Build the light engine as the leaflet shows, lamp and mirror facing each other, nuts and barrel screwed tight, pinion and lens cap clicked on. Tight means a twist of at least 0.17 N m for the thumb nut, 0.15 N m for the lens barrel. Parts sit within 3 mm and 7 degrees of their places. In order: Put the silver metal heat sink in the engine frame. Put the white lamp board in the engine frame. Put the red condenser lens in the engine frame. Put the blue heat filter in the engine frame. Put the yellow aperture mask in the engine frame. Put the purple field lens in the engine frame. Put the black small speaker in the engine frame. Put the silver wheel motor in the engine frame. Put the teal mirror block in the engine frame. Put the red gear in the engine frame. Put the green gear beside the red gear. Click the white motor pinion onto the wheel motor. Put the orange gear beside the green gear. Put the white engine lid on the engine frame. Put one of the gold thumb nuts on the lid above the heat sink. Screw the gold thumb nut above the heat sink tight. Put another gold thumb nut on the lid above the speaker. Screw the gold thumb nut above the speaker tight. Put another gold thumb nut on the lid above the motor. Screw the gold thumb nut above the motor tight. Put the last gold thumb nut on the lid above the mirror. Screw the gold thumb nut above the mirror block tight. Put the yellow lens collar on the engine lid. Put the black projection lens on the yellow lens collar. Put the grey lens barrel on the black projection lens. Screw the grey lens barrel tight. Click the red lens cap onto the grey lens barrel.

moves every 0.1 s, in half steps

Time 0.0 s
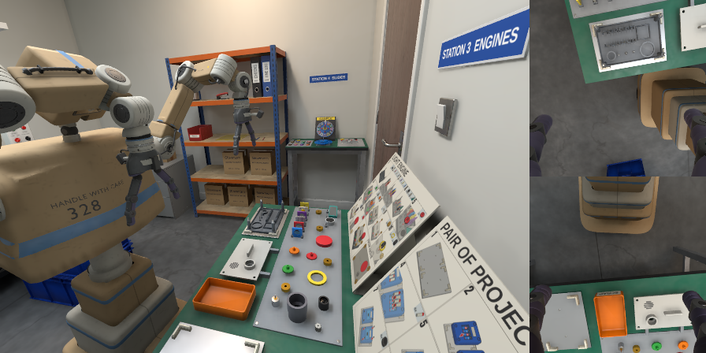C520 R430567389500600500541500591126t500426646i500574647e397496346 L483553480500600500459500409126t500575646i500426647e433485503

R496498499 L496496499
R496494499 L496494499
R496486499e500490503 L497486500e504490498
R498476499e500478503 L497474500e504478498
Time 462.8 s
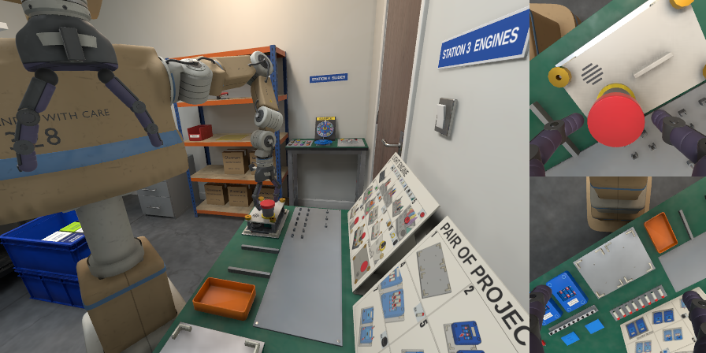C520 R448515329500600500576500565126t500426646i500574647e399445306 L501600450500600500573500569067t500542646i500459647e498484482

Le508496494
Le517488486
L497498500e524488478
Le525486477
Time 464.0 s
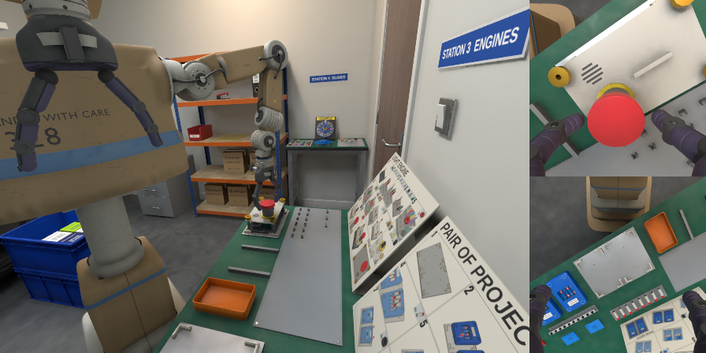C520 R448516329500600500576500565126t500426646i500574647e399445306 L501600450500600500573500569066t500542646i500459647e510477470

Le522494471
Le522494471
Le521496468
Le522500464
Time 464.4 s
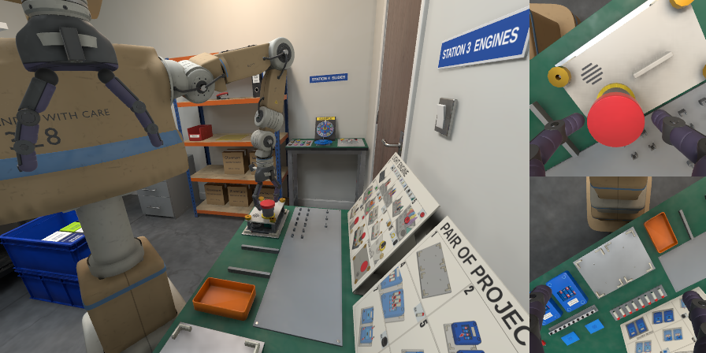C520 R448516329500600500576500565126t500426646i500574647e399445306 L501600450500600500573500569066t500542646i500459647e515476463

Le524498462
Le525502458
Le525504455
Le524506452
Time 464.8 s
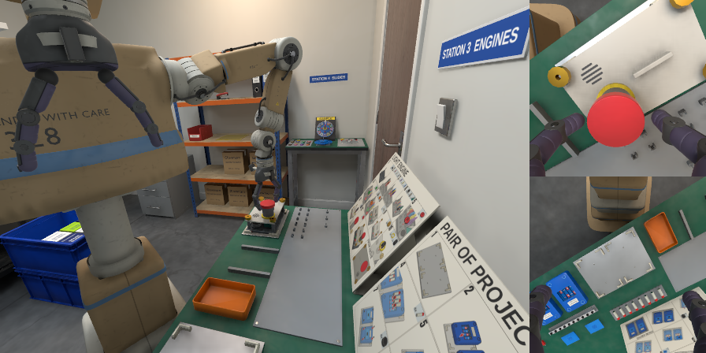C520 R448516329500600500576500565126t500426646i500574647e399444306 L501600450500600500573499569066t500542646i500459647e520476455

Le524508450
L497482500
L496462502e498468480
L489448509e489454491
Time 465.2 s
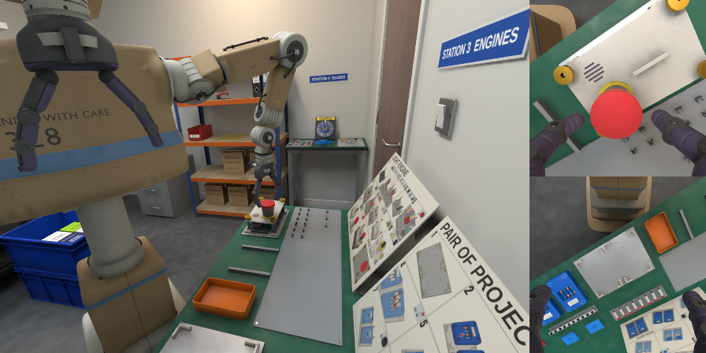C520 R448516329500600500576500565126t500426646i500574647e399445306 L501597450500600500573500569066t500542646i500459647e522474447

L479446522498498499500e487458497
L460464542498492493500e484490531
L444488560494486485500e480532577
L434504572491480482500
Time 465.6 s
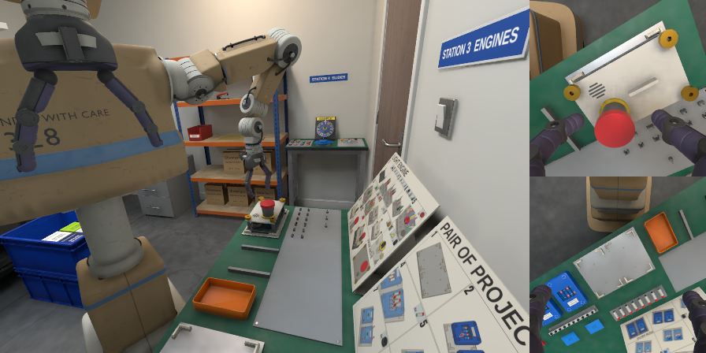C520 R448515329500600500576500565126t500426646i500574647e399445306 L493590460507600498567497574066t500542646i500459647e519472454

L431508575493480481500
L430508574493480481500
L432506571493482481500
L446504554493486484500
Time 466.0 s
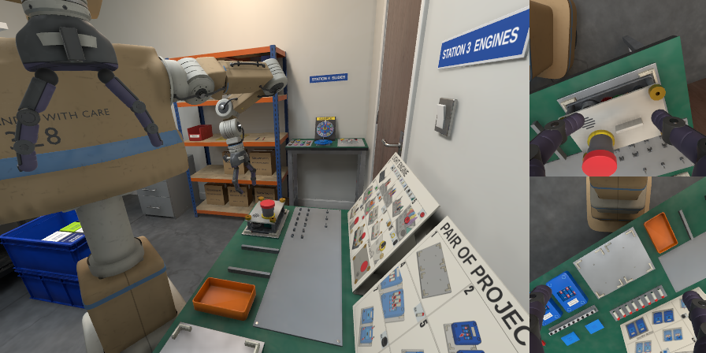C520 R448515329500600500576500565126t500426646i500574647e399445306 L480592475519598494556494583066t500542646i500459647e510491472

L463504534496490489500
L475504518498494493500
L480502517498494493500e472522524
L487498515e478502520
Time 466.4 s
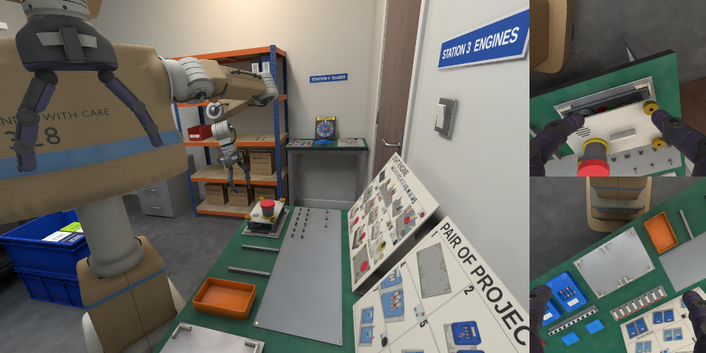C520 R448516329500600500576500565126t500426646i500574647e399445306 L476592479524597493552493585066t500542646i500459647e503500479

L492496509e490490512
hold
hold
hold
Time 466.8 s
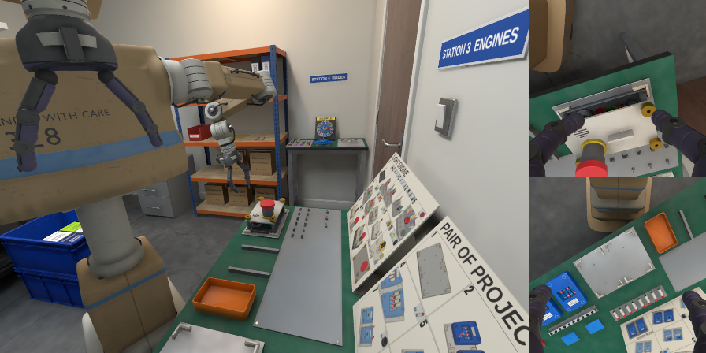C520 R448516329500600500576500565126t500426646i500574647e399445306 L476592479525597493551493586066t500542646i500459647e501499480

hold
hold
hold
hold
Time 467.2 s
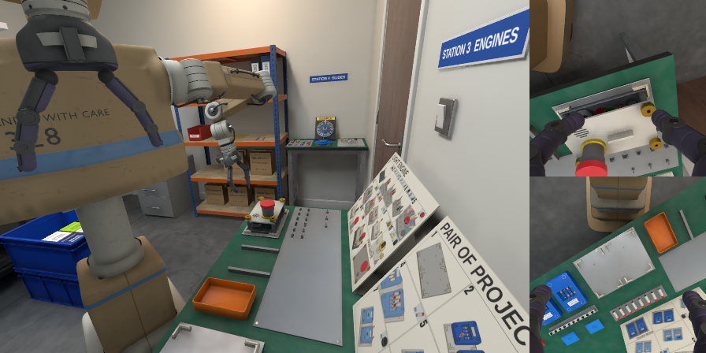C520 R448516329500600500576500565126t500426646i500574647e399445306 L476592479525597493551493586066t500542646i500459647e501499480

hold
hold
hold
hold
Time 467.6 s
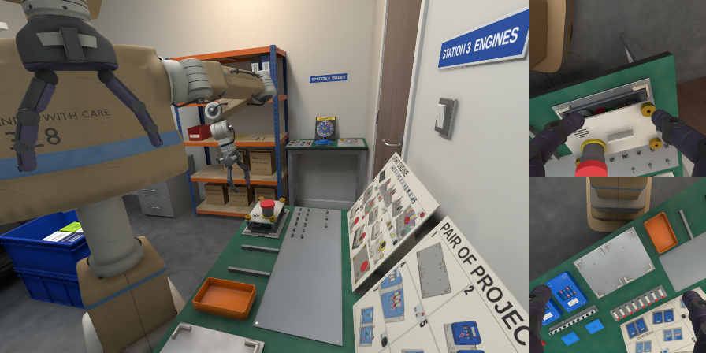C520 R448516329500600500576500565126t500426646i500574647e399445306 L476592479525597493551493586066t500542646i500459647e501499480

done
